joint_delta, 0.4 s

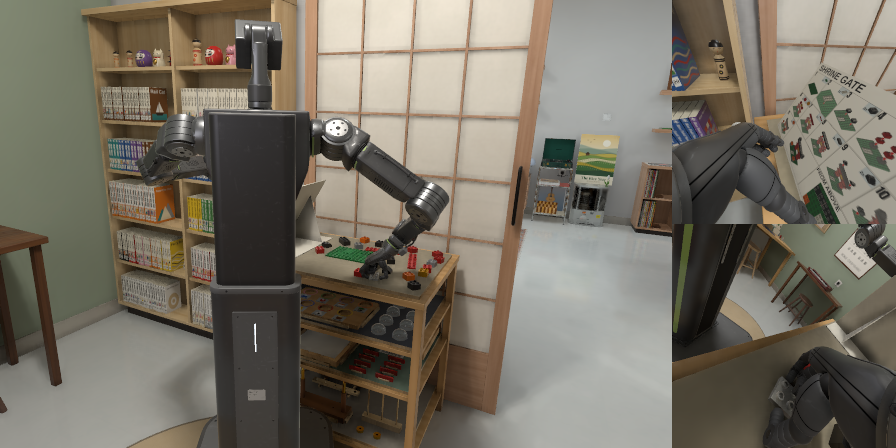R joints -39 52 7 100 93 -60 -98, 231 -361 9, 0 0 -100, 16 99 0, 22, tips 13 15 90, 14 62 91, 5 36 63, -9 34 55, -18 33 50. L joints 58 37 -61 70 101 -58 6, 587 119 218, -38 -53 -76, -88 45 13, 81, tips 13 10 103, 18 -89 104, 3 -90 105, -11 -90 102, -24 -88 86. Torso joints 772. Base. Camera -1167 -127 578, 96 -7 -25, -6 -100 3

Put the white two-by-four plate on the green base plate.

R502500498497498501499480t501513497i502489496m500500496r500500497l500500498 L500500500499500500500500 B500500500
